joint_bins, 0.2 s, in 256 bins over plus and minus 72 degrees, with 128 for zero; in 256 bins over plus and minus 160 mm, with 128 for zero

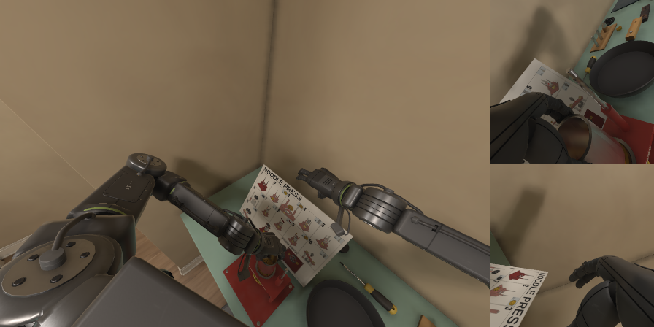R joints 69 46 -81 124 33 -41 20, 503 -21 387, 52 14 -84, 33 88 35, 69, tips 13 -2 104, 20 80 105, 5 80 105, -8 34 55, -18 33 50. L joints 64 44 -108 135 21 -53 52, 310 33 222, -1 0 -100, -54 84 0, 51, tips 13 -8 104, 20 -71 105, 5 -71 105, -8 -35 47, -18 -34 43. Torso joints 926. Base. Camera 129 34 800, 65 29 -70, 41 -91 0

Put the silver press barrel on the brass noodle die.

128 128 128 128 128 128 128 219 128 128 128 128 128 128 128 128 128 128 128 128 128 128 128 126 128 128 125 126 130 128 114 128 128 128 128 128 128 128 128 128 128 128 128 128 128 128 128 128 128 128
